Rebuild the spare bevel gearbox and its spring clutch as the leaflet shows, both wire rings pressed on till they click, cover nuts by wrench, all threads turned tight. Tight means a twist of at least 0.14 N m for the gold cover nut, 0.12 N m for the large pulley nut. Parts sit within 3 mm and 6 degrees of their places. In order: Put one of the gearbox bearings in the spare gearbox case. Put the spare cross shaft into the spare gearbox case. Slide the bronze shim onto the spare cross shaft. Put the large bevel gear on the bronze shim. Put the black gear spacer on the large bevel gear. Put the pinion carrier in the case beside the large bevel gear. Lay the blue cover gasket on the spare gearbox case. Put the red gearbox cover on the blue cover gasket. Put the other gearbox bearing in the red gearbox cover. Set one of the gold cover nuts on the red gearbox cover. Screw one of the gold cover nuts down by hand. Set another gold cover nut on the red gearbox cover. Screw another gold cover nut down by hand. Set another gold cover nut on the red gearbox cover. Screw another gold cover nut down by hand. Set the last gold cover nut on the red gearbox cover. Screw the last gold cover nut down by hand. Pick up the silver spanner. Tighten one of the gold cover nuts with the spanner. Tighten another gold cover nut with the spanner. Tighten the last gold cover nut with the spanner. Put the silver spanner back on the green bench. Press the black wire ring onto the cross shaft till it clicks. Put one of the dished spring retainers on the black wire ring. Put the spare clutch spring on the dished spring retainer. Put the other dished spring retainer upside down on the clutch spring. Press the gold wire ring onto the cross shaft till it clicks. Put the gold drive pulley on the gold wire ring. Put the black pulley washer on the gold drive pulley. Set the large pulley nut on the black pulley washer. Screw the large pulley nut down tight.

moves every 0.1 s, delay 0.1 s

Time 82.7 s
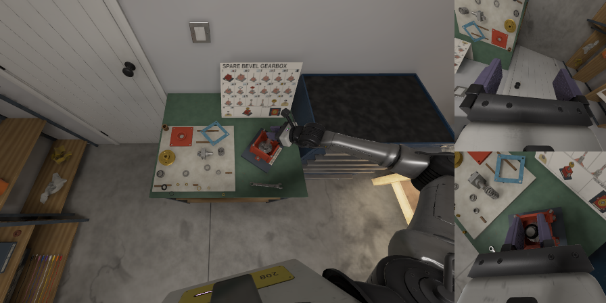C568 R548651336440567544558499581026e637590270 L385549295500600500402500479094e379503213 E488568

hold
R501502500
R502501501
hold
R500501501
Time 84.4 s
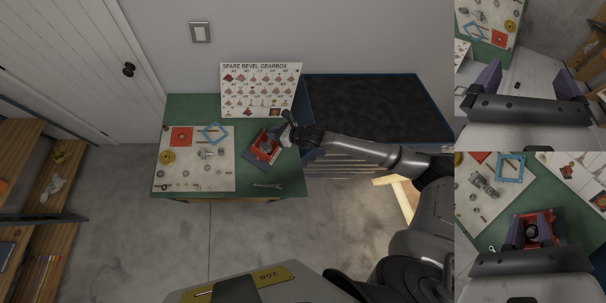C568 R549651336440567544558499581026e637590270 L385549295500600500402500479094e379503213 E488568

R500502501
R499502501
hold
hold
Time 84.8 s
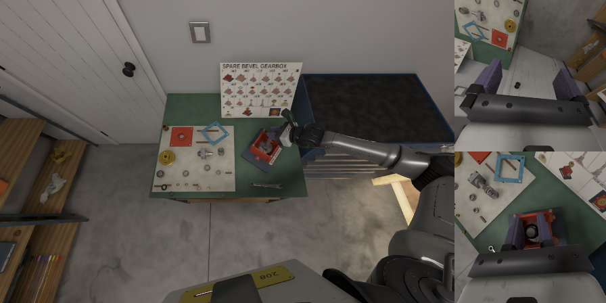C568 R548651336440567544558499581026e637590270 L385549295500600500402500479094e379503213 E488568

hold
R501502500
R502501501
R502501502
R500501502
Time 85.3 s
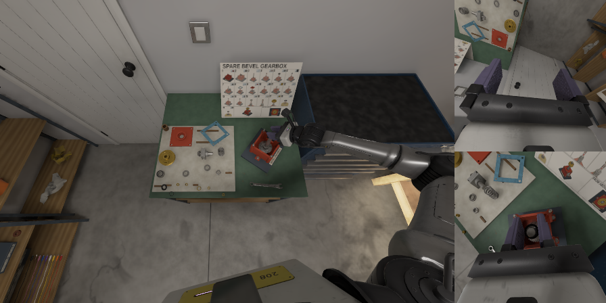C568 R549651336440567544558499581026e637590270 L385549295500600500402500479094e379503213 E488568

R498501501
R497501500e498500503
R497501499e499498503
R497501498
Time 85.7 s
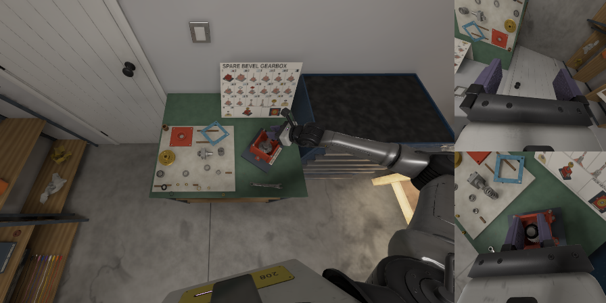C568 R548651337440567544559499581026e637589271 L385549295500600500402500479094e379503213 E488568

R498501497
R500501497
R501501497
R501501497
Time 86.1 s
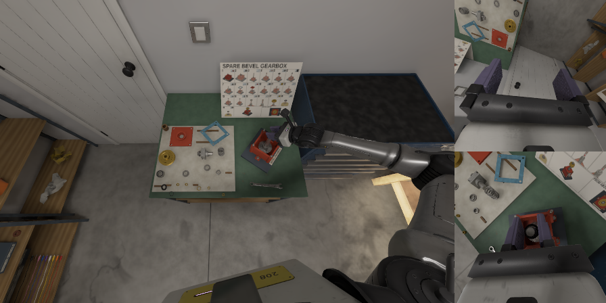C568 R548651336440567544558499581026e637589271 L385548295500600500402500479094e379503213 E488568

R502501498
R503501500
R503501501
R502501501
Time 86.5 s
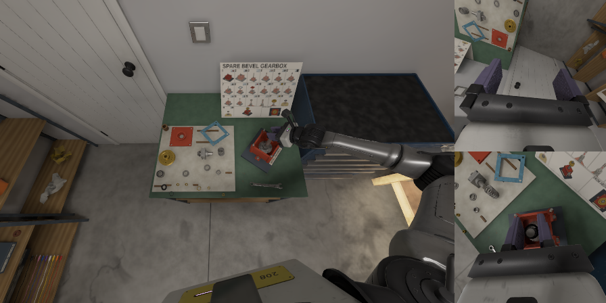C568 R549651335440567544558499581026e637589270 L385549295500600500402500479094e379503213 E488568

R501501502
R500501503
R498502502
R498502500
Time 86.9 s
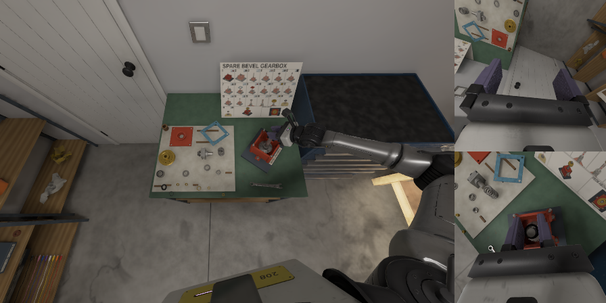C568 R549651336440567544558499581026e637589271 L385549295500600500402500479094e379503213 E488568

R498502498
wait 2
R500502500
R500501500
R500496500
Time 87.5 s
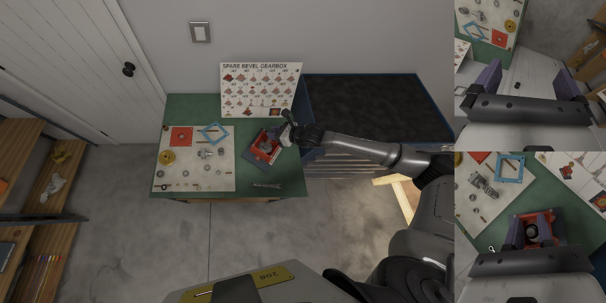C568 R548651336440567544558499581026e637589271 L385549295500600500402500479094e379503213 E488568

R500490500
R500486500499500501500
R500488500
R500493500
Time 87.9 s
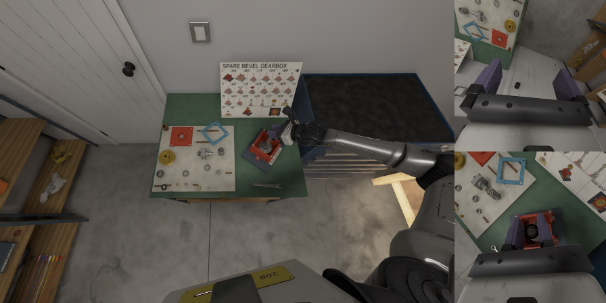C568 R549647336440567543559500581026e638587270 L385548295500600500402500479094e379503213 E488568

hold
hold
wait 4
R500503500501500501500
R501506500
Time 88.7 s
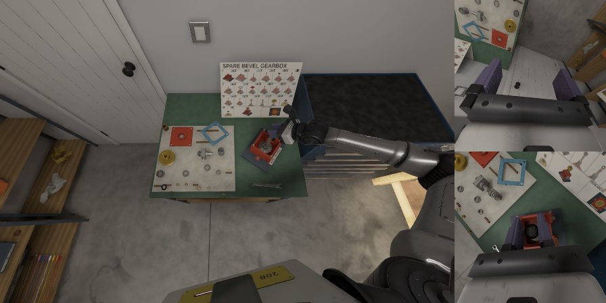C568 R549646336439566544559500581026e638587270 L385548295500600500402500479094e379503213 E488568

R501509500
R501510500
R500510500
R500509500
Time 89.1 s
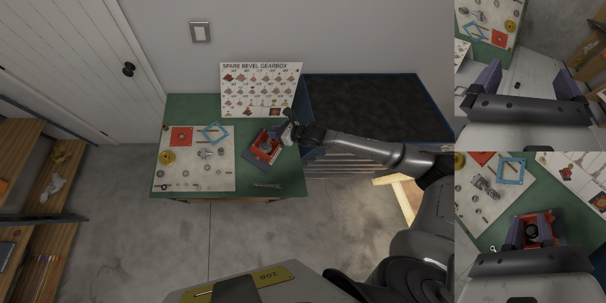C568 R549650336439566544558500581026e637589270 L385549295500600500402500479094e379503213 E488568

R500505500
hold
hold
R500510500
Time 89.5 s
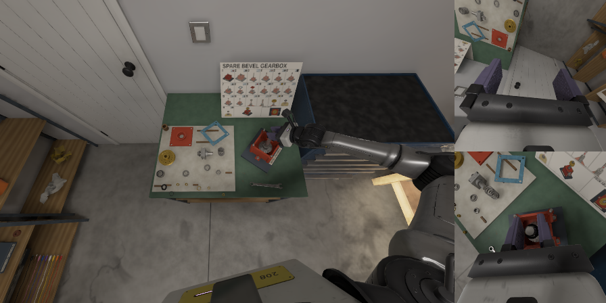C568 R549652336439566544559500581026e637589270 L385549295500600500402500479094e379503213 E488568

R500522500
R500530500
R500531500
R501533500
